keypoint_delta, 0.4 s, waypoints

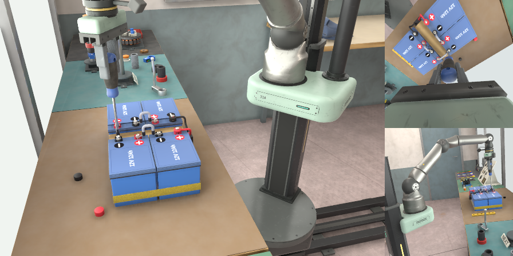R -184 257 708, 0 100 0, -33 0 -94, 31. Camera 1312, 0 50 87, 100 1 0

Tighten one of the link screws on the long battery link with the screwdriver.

R500508499490500472509500529
